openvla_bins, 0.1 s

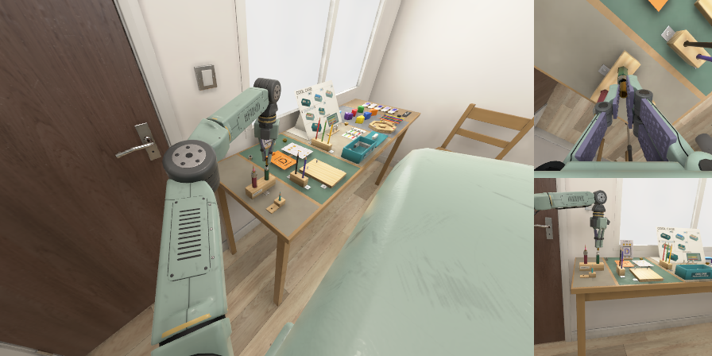R 0 -84 733, 0 77 64, 99 9 -11, 9. Base. Camera 552, 0 -77 -63

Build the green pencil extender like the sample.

128 130 129 128 128 128 0 128 128 128
